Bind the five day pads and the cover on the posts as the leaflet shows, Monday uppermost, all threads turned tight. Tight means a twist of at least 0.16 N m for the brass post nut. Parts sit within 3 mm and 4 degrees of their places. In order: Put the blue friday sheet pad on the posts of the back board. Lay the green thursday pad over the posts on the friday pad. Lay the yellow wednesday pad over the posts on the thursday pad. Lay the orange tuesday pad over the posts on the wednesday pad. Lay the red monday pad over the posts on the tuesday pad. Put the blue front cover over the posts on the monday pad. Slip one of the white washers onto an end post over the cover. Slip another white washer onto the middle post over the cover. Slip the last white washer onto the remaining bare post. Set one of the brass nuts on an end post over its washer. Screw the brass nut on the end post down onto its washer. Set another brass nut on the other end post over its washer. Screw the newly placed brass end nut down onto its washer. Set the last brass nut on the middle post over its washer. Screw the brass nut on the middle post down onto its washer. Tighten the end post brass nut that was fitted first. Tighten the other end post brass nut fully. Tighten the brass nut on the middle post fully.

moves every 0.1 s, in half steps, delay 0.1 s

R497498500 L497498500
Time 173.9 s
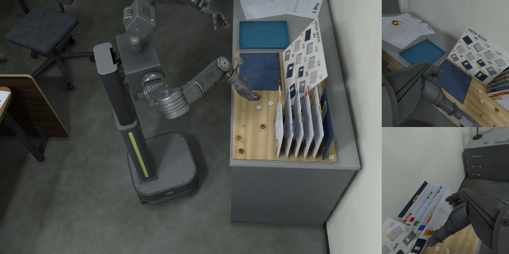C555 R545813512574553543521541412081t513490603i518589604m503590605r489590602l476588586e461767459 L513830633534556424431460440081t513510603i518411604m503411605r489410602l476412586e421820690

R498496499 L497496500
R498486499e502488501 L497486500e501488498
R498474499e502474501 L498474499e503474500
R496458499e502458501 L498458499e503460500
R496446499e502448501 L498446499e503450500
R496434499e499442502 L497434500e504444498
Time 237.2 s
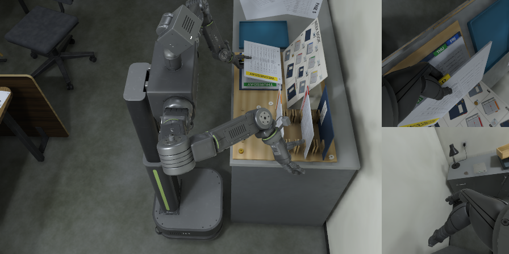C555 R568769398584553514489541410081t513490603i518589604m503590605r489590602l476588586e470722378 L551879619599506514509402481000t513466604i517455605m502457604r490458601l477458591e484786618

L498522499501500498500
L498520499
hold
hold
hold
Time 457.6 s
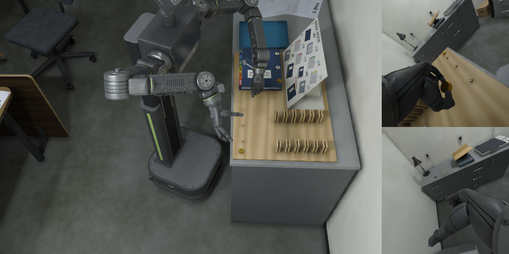C555 R517777436583553481456541420081t513490603i518589604m503590605r489590602l476588586e418732455 L551877557498600498517503599011t515478591i515445591m505463553r492465547l482465543e545804645

L545480628498460496500
L545484628498458496500
L545488628498458496500
L548492628498456496500
L550496628498456496500
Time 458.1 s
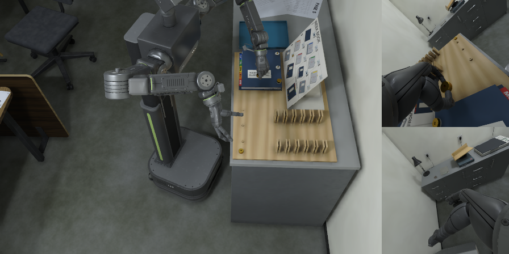C555 R517777436583553481456541420081t513490603i518589604m503590605r489590602l476588586e419732455 L561873584502600496487505599011t515478591i515445591m505463553r492465547l482465543e533793664

L550500628498454496500
L554504626498454499500
L557508625498454499500
L563510622500454500500
L567514620500456500500
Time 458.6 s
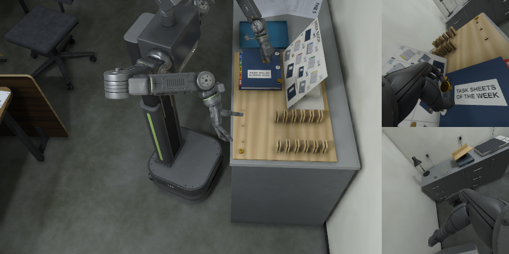C555 R517777436583553481456541420081t513490603i518589604m503590605r489590602l476588586e419732455 L572874610504600495456507590011t515478591i515445591m505463553r492465547l482465543e523785673

L569518617502456501500
L574522613502458504500
L576524607505460506500
L577524597505464506500
L564530577505472506500
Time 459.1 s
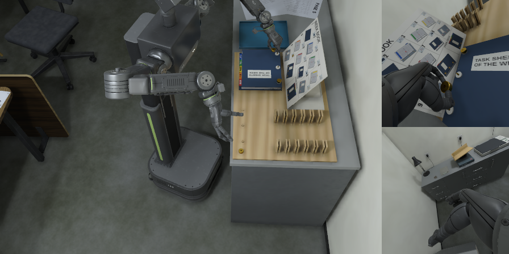C555 R517777436583553481456541420081t513490603i518589604m503590605r489590602l476588586e419732455 L588878633503600498431504573011t515478591i515445591m505463553r492465547l482465543e522784674

L544538551504480505500
L522536527
hold
L499510502
hold
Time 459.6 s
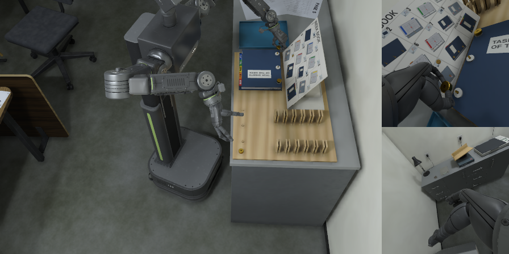C555 R517777436583553481456541420081t513490603i518589604m503590605r489590602l476588586e419732455 L595885642500600499424500564011t515478591i515445591m505463553r492465547l482465543e526790670

L498500499501500498500
L498498499
hold
hold
Le504494498
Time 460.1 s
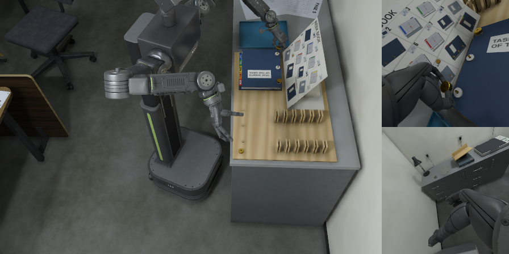C555 R517777436583553481456541420081t513490603i518589604m503590605r489590602l476588586e419732455 L595885642500600500424500564011t515478591i515445591m505463553r492465547l482465543e526790670

hold
hold
hold
hold
hold
L496510499502500501500
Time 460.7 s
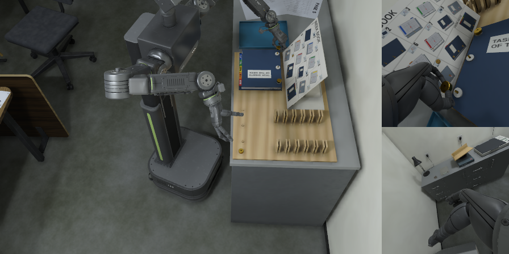C555 R517777436583553481456541420081t513490603i518589604m503590605r489590602l476588586e419732455 L595885642500600500424500564011t515478591i515445591m505463553r492465547l482465543e527790670

L494522498504500501500
L493530499
L494530498
L494526501503500500500
L496524499
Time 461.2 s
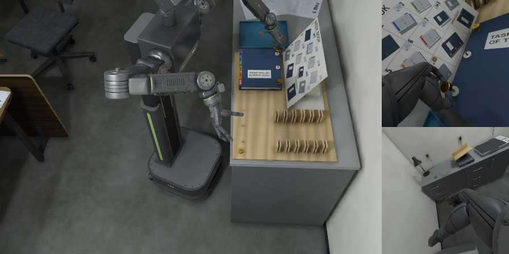C555 R517777436583553481456541420081t513490603i518589604m503590605r489590602l476588586e419732455 L595889642500600502424499564011t515478591i515445591m505463553r492465547l482465543e528792668

L497520500
L497518500500502500500
L497512500500516500500
L498506499500530500500e510514487
L497502500501542498500
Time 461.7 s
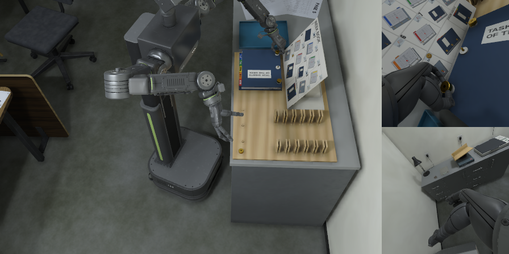C555 R517777436583553481456541420081t513490603i518589604m503590605r489590602l476588586e419732455 L594894642500600502425498566011t515477591i515445591m505463553r492465547l482465543e529795667

L497500500501546498500
L496500499500548500500
L496500499500548500500
L497500498500550500500
L497500500500548500500
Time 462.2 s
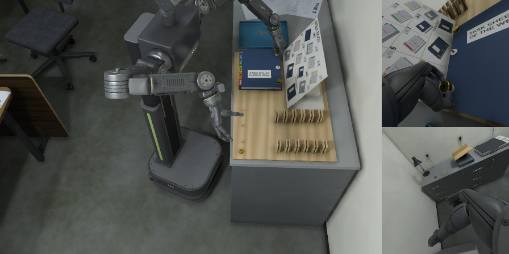C555 R517777436583553481456541420081t513490603i518589604m503590605r489590602l476588586e419732455 L594894642501600503450498586011t515477590i515445591m505463553r492465547l482465543e531799664

L496500499500548500500
L496498499500546500500
L496498499500534500500
hold
hold
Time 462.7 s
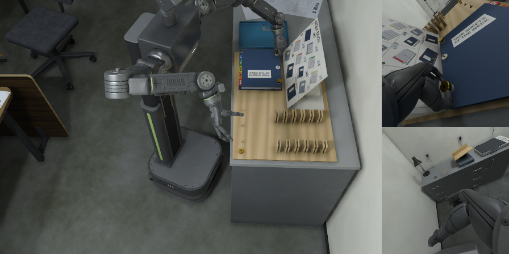C555 R517777436583553481456541420081t513490603i518589604m503590605r489590602l476588586e419732455 L594894642501600502480498598011t514477590i515445591m505463553r492465547l482465543e535803658

hold
hold
hold
L497500500500484500500t500497499i500504499
L497500500500462500500t500499500i500501500
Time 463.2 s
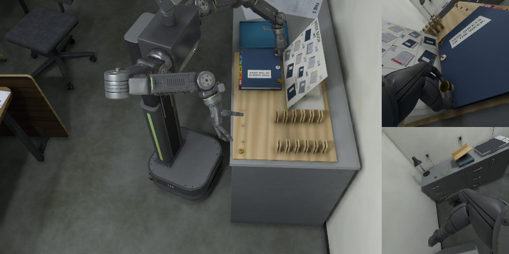C555 R517777436583553481456541420081t513490603i518589604m503590605r489590602l476588586e419732455 L594894642501600502483498599011t514477590i515445591m505463553r492465547l482465543e536804658

L497500500500426500500t500501500i500499500
L499498502500398500500t500502500i500498500
L497498500500396500500t500502500i500498500
L497496500498410499500
L497498500500426497500
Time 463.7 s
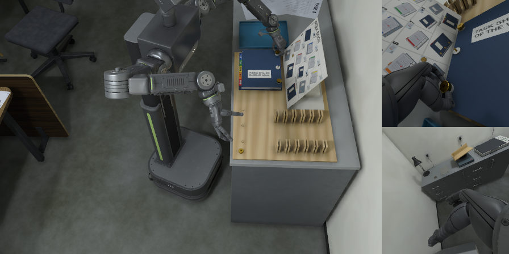C555 R517777436583553481456541420081t513490603i518589604m503590605r489590602l476588586e419732455 L594894642499600503433498574014t514479591i514442592m505463553r492465547l482465543e530797665

L497498500501434498500m500500501r500500501l500500501
L498498499498434499500m500501505l501502502
L500496500498432499500m500500505r500502503l500502504e532460482
L499496502500430497500m500500505r500501505
L497498508503428500500m500500503l500500503e523482483
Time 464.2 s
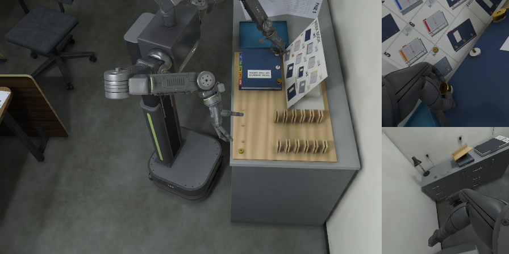C555 R517777436583553481456541420081t513490603i518589604m503590605r489590602l476588586e419732455 L594894641499600501406499533015t514480591i514442592m505463557r492466550l482467546e532791665

L495498506502412501500e515500487
L496500505502392501500e510518487
L493502502502374504500
L492502501502364504500t501499499
L491502498500360503500
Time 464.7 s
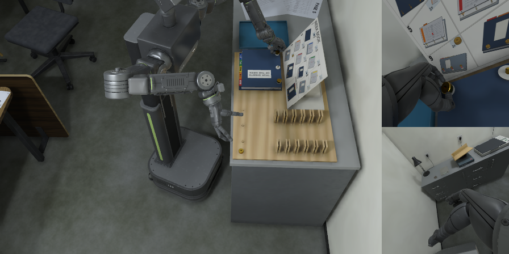C555 R517777436583553481456541420081t513490603i518589604m503590605r489590602l476588586e419732455 L594894643499600500407499463015t514480591i514442592m505463560r492466553l482467548e535790663

L494502498500360503500
L495500496500360503500t501499499
L494500495500362503500
L494500495500392503500e536528437
L494502495500434503500
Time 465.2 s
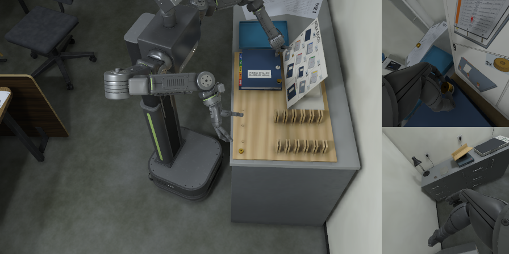C555 R517777436583553481456541420081t513490603i518589604m503590605r489590602l476588586e419732455 L594894642498600499480498402014t514480590i514442592m505463560r492466553l482467548e544796651

L497500498
hold
Lt500500501
hold
hold
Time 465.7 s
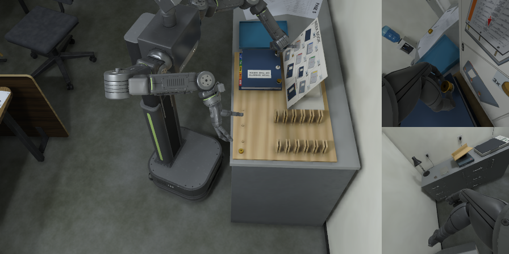C555 R517777436583553481456541420081t513490603i518589604m503590605r489590602l476588586e418732455 L593894642498600499500499400014t515479590i514442592m505463560r492466553l482467548e546798646

hold
L498500499
hold
Li500499500m500500501r500500501l500500501
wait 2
L499498502500502497500t500496500i500504500m500500502r500500502l500500502
L499498502500504497500t500495500i500505500
L499498502500510500500i500505500
L497498500500520500500t500498499i500502499
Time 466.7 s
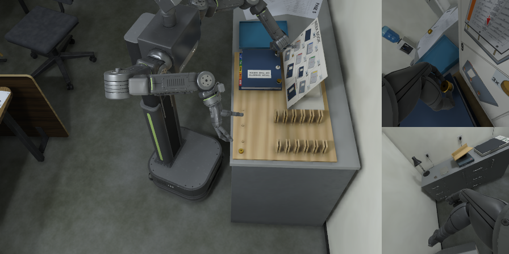C555 R517777436583553481456541420081t513490603i518589604m503590605r489590602l476588586e419732455 L594894642498600498499498400012t514478591i514443592m505463562r492466555l482467550e546798646

L499500502500552500500t500495497i501506497m500500498r500500498l501500498
L499500502500588500500t501491495i502509495m500500497
L499498502500616500500t501490496r500500497
L499498502500628500500t501489496i502510496m500500497l501500498e461470561
L500498500500632500500r500500498
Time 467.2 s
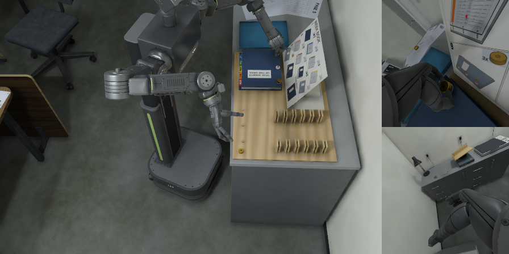C555 R517777436583553481456541420081t513490603i518589604m503590605r489590602l476588586e419732455 L594894642497600500458499409011t515477590i515445591m505463560r492466553l482467548e543796653

L498498499500632500500m500500497r500500498l500500498
L498498499500632500500r500500498l500500498
L498498499500632500500m500500497r500500498l500500498
L498498499500632500500
L500498497500632500500m500500498r499500498l500500498
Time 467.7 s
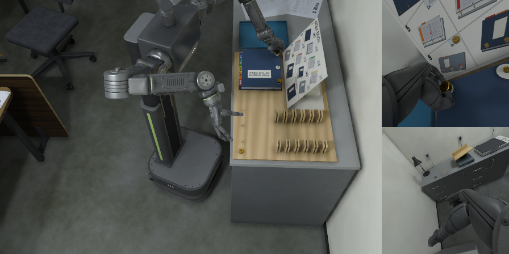C555 R517777436583553481456541420081t513490603i518589604m503590605r489590602l476588586e419732455 L594894642498600502402499480011t515477591i515445592m505463556r492466550l483467546e534791664

L500498497500632500500
L498498499499632502500m500499498r500499498l500499499
L498500499499632502500
L498500499500632500500
L497500498500632500500
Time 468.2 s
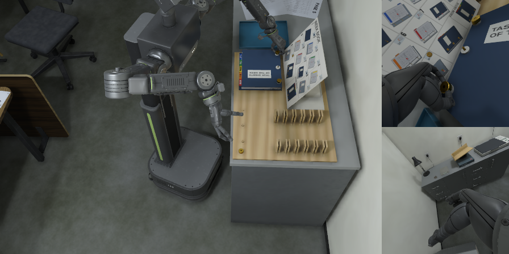C555 R517777436583553481456541420081t513490603i518589604m503590605r489590602l476588586e419732455 L594894642500600502427498568011t515478591i515445592m505463553r492465548l482466544e532794665

L497500498500624500500
L497498498500588500500i501508496r499499499l500499499
L497498498500548500500
hold
hold
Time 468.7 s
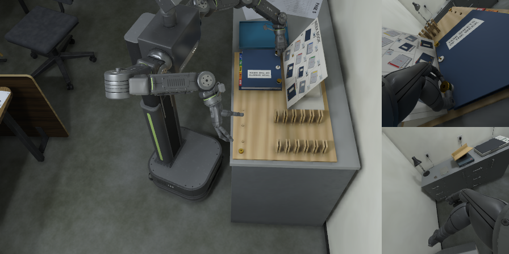C555 R517777436583553481456541420081t513490603i518589604m503590605r489590602l476588586e419732455 L594894642502600502494498600011t515477591i515445591m505462552r491465547l482465543e539803654

hold
hold
L498498499500484500500t500494498i501505498
L498498499500462500500t501500500i500501500
L498498499500424500500t500501500i500499500
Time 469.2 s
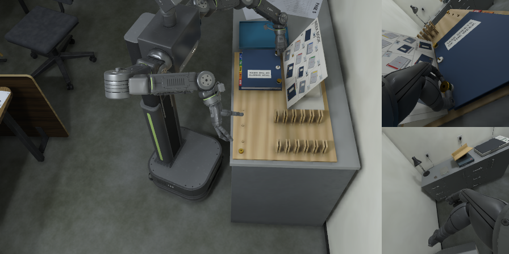C555 R517777436583553481456541420081t513490603i518589604m503590605r489590602l476588586e419732455 L594894642502600502494498600011t515477591i515445591m505462552r491464547l482465543e539803654

L499498502500392500500t500502500i500498500
L497498500500368500500t500502500i500497500
L496498502500358500500
L497496500500356497500
L497494500498354496500e504466505
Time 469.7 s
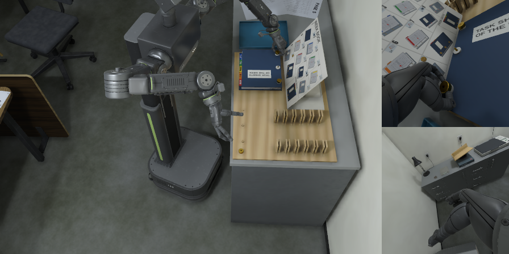C555 R517777436583553481456541420081t513490603i518589604m503590605r489590602l476588586e419732455 L595895642499600503429497570015t515480591i514442592m505462552r491464547l482465543e532795665

L496496502500354497500
L494498505502354501500t500500499
L492500504502356504500t500499499
L492500501503356502500
L492500501502356501500
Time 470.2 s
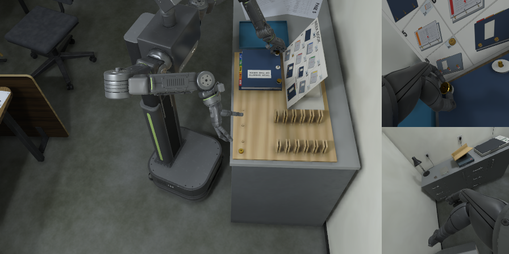C555 R517777436583553481456541420081t513490603i518589604m503590605r489590602l476588586e419732455 L595894642498600500403499474016t515481591i514442592m505462552r491464547l482465543e534791663

L493500499502356501500t500499499e553530432
L494500498502354501500
L496498495502362501500t500499500m500500501r500500501l500500501e552528419
L496498495502400501500
Lt500500501
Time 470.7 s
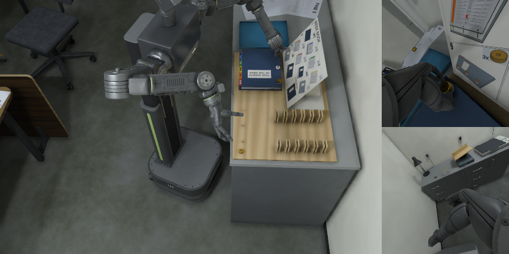C555 R517777436583553481456541420081t513490603i518589604m503590605r489590602l476588586e419732455 L594895643498600499472498404016t515480590i514442592m505462553r491464547l482465543e544797651

Lm500501502r500501501
Lm500501504r500502503l501502502
L497498500500498500500t499500500m500500505l500501503
Lm500500505r500501505l500501504
Lm500500505l500501503
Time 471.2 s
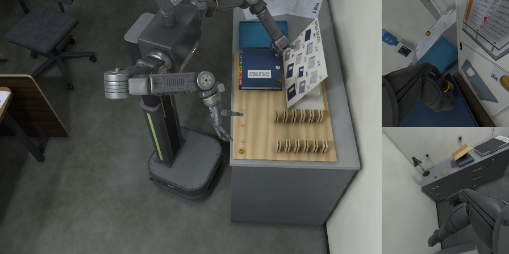C555 R517777436583553481456541420081t513490603i518589604m503590605r489590602l476588586e418732455 L594894642498600498495498400015t515480591i514442592m505463557r491466550l482466545e546798647

L499500502500502500500t500495499i500505500m500500504r500500504l501501504
L499498502500504500500
L499498502500508500500i499500500m500500501
L497498500500512500500t500499499i500502499
L497498500500534500500t500495498i501506497m500500498r500499498l500500498
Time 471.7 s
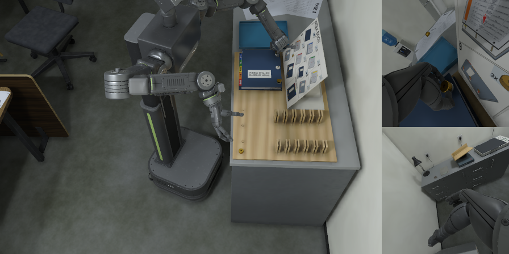C555 R517777436583553481456541420081t513490603i518589604m503590605r489590602l476588586e419732455 L594894642498600499494498400012t514478591i514443592m505463562r491467555l482467550e546798647

L499498502500570500500t501491496i502511495m500500497r500500497
L499498502500602500500l501500498
L499498502500620500500t501490497i502510496m500500497r500500498l501500498
L500498500500628500500t501490496r500500498e462472556
L498500499498630499500m500500497r500500498l500500498
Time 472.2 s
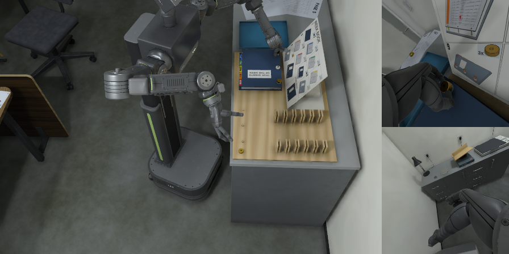C555 R517777436583553481456541420081t513490603i518589604m503590605r489590602l476588586e418732455 L594894642497600500447499415011t515477590i515445591m505463559r492466553l483467548e542795654

L498500499498630499500r500500498l500500498
L498500499500630500500
L498498499500630500500m500500498r500500498l500499498
L500498497500630500500
L500498497500630500500
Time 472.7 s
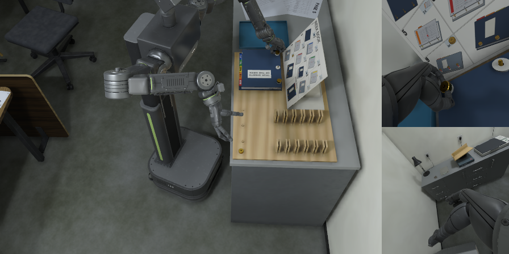C555 R517777436583553481456541420081t513490603i518589604m503590605r489590602l476588586e419732455 L594894642499600502400499492011t514477590i515445592m505463556r492467550l482467545e533791664

L497500498502630501500m500499498r500499499l500499499
L497500498502630501500
L497500498502628501500
L497500498500628500500
L497500498500628500500r500499499l500499499
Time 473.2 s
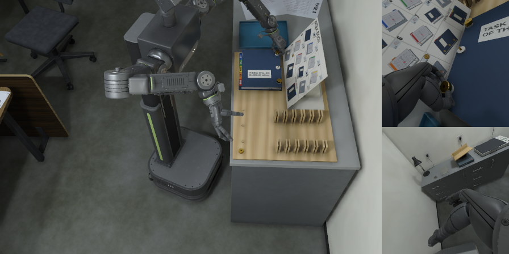C555 R517777436583553481456541420081t513490603i518589604m503590605r489590602l476588586e419732455 L595895642500600503435498576011t515477590i515445591m505462553r492466548l482465544e532795664

L496498499499606502500
L496498499499566502500
hold
L496498499500510500500
hold
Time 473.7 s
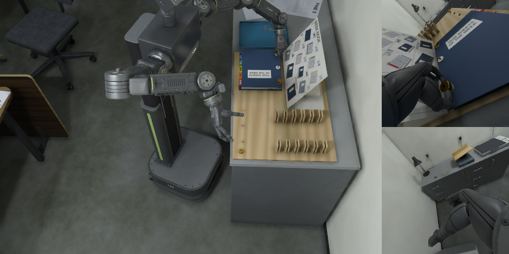C555 R517777436583553481456541420081t513490603i518589604m503590605r489590602l476588586e418732455 L595895642501600501495499600011t515477590i515445592m505462553r492465547l481465543e539804654

hold
hold
hold
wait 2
L497498500500482500500t501491497i501509496r500499500
L497500500500460500500t500496499i500504499
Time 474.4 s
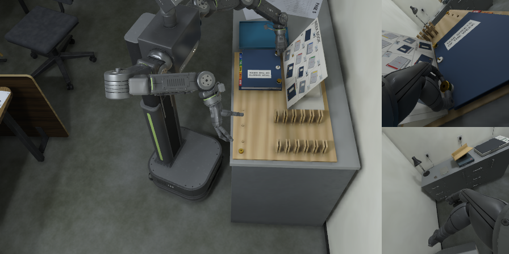C555 R517777436583553481456541420081t513490603i518589604m503590605r489590602l476588586e418732455 L594895642501600501496499600011t514477590i515445592m505462553r492465547l481464543e539804653

L497500500501422498500t500501500i501500500r500501500
L497500500501390498500i500499500r500501500
L497498500500366500500t500502500i500498500
L497498500498358499500t500502500
L498496499497362498500t500502500i500499500
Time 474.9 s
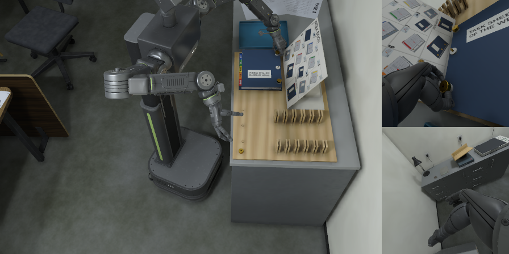C555 R517777436583553481456541420081t513490603i518589604m503590605r489590602l476588586e419732455 L594895642500600503437497578014t514479590i515442592m505462553r492465547l481464543e533797663

L498494499498370496500t500501500e504460505
L499494502500374497500i500499500
L494498505502368501500
L492500504500362503500t501499499
L490500503500356503500t501498499
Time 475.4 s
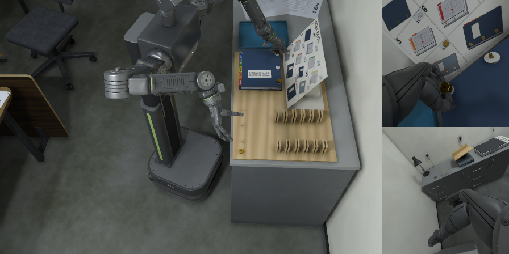C555 R517777436583553481456541420081t513490603i518589604m503590605r489590602l476588586e419732455 L595894642499600501400499495016t513481591i514441592m505462553r492465547l481464543e533791665

L493500499502354501500
L494500498502354501500e553528435
L494500498502354501500
L494498498502354501500e554528420
L494498495500380503500
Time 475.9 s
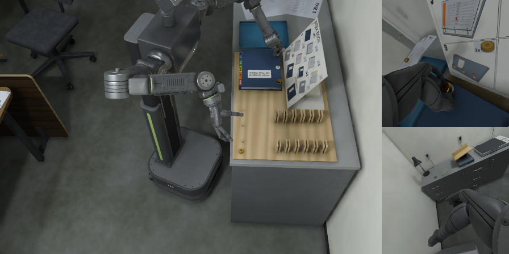C555 R517777436583553481456541420081t513490603i518589604m503590605r489590602l476588586e419732455 L594895643499600499454498411016t514480590i514441592m505462553r492465547l481464543e541795655

L495498496500424503500t501498500
hold
hold
L496500499500496500500
hold
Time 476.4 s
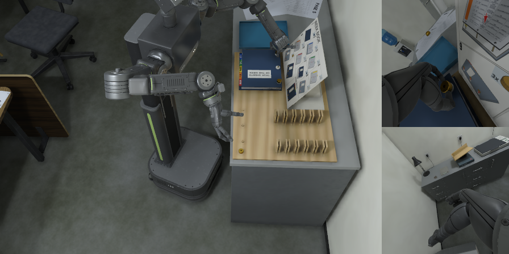C555 R517777436583553481456541420081t513490603i518589604m503590605r489590602l476588586e418732455 L594894642498600498495498400015t514479590i514441592m505462553r492465547l481464543e546798647

hold
L500498500500502500500t500501500i500503500m500501509r500501508l501503507
L500498500500506500500i500505500
L500498500500510500500i500505500
L500498500500520500500t500499500i500502499
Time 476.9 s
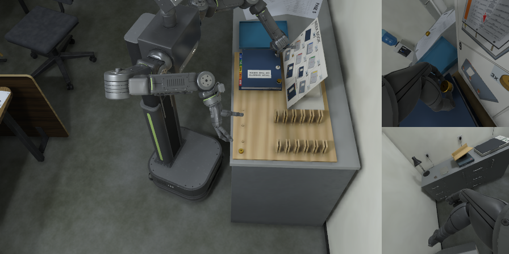C555 R517777436583553481456541420081t513490603i518589604m503590605r489590602l476588586e418732455 L594895642498600499494498400014t514480590i514444592m505464561r492466554l482467549e546798647

L500498500500552500500t500495499i501504498m500500499r500500499l500499500
L500498500500588500500m500500497r500500497l500500498
L500498500500614500500t500495499i501505498e470472552
L497498500498624499500t500495498i501505498m500500497r500500498l501500498
L496498499498628499500t500493498i501506498m500500497r500500498l501499498
